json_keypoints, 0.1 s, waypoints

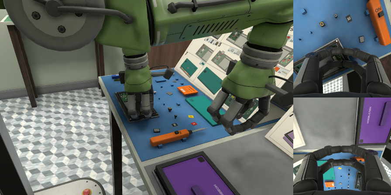R 456 -265 85, -1 0 -100, -100 0 1, 0, tips 18 -7 126, 18 4 126, -18 6 126, -18 -6 126. L 333 -74 14, 15 -9 -98, -50 -87 0, 0, tips 18 7 130, 18 -6 130, -18 -8 131, -18 9 131. Base. Camera 147 -485 350, 36 77 -53, 92 -39 6
{"right": {"points": [456.2, -265.7, 205.1, 465.5, -265.4, 85.1, 445.5, -265.5, 85.2], "thumb": [18.4, -6.5, 126.4], "index": [18.4, 4.0, 126.5], "middle": [-18.4, 5.6, 126.0], "ring": [-18.4, -5.7, 125.7]}, "left": {"points": [314.4, -63.0, 132.2, 327.6, -82.7, 14.2, 337.5, -65.4, 14.1], "thumb": [18.2, 7.2, 129.7], "index": [18.4, -6.4, 129.5], "middle": [-18.4, -7.6, 130.5], "ring": [-18.4, 9.0, 130.7]}, "base": [0.0, 0.0, 0.000]}

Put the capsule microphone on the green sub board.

{"right": {"points": [456.3, -266.4, 205.4, 465.9, -265.9, 85.4, 445.9, -266.0, 85.5], "thumb": [18.4, -0.5, 121.4], "index": [18.4, -8.0, 117.5], "middle": [-18.4, -6.4, 118.0], "ring": [-18.4, 6.3, 117.7]}, "left": {"points": [314.5, -64.0, 130.3, 327.6, -82.7, 12.1, 337.6, -65.4, 12.2], "thumb": [18.2, 8.2, 129.7], "index": [18.4, -7.4, 129.5], "middle": [-18.4, -6.6, 129.5], "ring": [-18.4, 7.0, 129.7]}, "base": [-0.3, -0.1, 0.000]}
